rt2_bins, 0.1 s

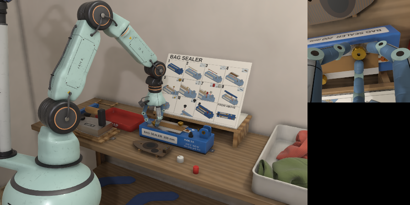R 348 -219 91, 0 0 -100, 77 64 0, 32, tips 0 -24 146, 21 12 147, -21 12 146. Base. Camera -847 -668 665, 87 33 -35, 35 -94 -1

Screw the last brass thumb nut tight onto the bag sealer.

0 128 128 128 128 128 172 198 128 128 128 128 128 128 128 128 128 128 128 128
